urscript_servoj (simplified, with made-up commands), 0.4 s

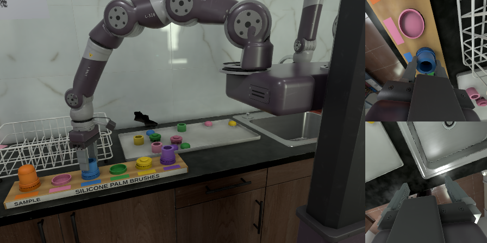R joints 12 8 52 113 -6 -1 6, 326 -247 200, 13 -2 -99, -21 -98 0, 94. L joints 59 72 15 62 0 31 0, 309 601 69, 1 1 -100, 86 -51 0, 45. Torso joints 917. Base. Camera -492 554 451, 89 -32 -31, -34 -94 -2
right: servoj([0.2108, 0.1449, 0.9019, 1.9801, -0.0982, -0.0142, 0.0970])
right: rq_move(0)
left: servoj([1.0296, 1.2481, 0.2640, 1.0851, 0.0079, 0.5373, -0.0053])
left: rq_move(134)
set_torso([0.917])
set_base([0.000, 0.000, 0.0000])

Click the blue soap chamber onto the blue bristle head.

right: servoj([0.2107, 0.1437, 0.8995, 1.9824, -0.0986, -0.0128, 0.0975])
left: servoj([1.0290, 1.2489, 0.2701, 1.0898, 0.0074, 0.5274, -0.0045])
left: rq_move(104)
set_base([0.000, 0.000, 0.0001])
